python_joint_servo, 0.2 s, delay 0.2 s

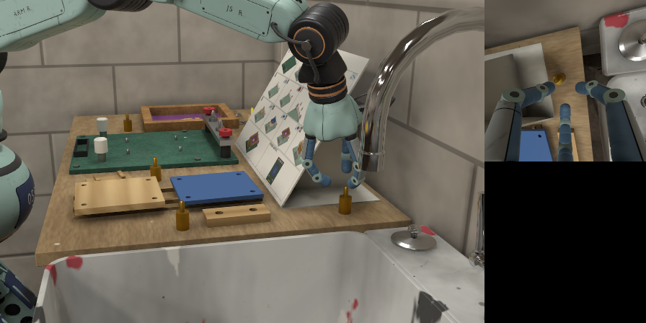R joints 34 57 45 23 65 88, 620 -336 80, 27 17 -95, -60 -74 -30, 36, tips 0 -26 147, 22 13 147, -23 13 147. Torso joints 268. Base. Camera 266 -1184 391, 20 93 -30, 98 -21 1
arm.servo_j([0.587, 0.995, 0.781, 0.409, 1.137, 1.532])
arm.gripper.move(0.036)
arm.move_thumb(0.000, -0.026, 0.147)
arm.move_index(0.022, 0.013, 0.147)
arm.move_middle(-0.023, 0.013, 0.147)
torso.move(0.268)
base.move(0.000, 0.000, 0.000)

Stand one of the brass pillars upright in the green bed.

arm.servo_j([0.548, 1.010, 0.765, 0.410, 1.111, 1.567])
arm.gripper.move(0.037)
arm.move_thumb(0.000, -0.027, 0.147)
arm.move_index(0.022, 0.013, 0.146)
